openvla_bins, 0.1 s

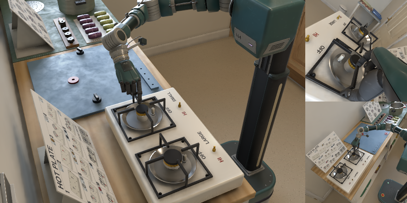R -63 -19 1220, 11 86 50, 40 42 -82, 38, tips 14 10 124, 14 82 125, 6 45 63, -10 43 56, -22 42 51. Base. Camera 1767, -2 -76 -65

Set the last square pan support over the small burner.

128 128 128 128 128 128 101 128 123 128 128 132 128 128 128 128 128 128 128 128 128 128 128 128 128
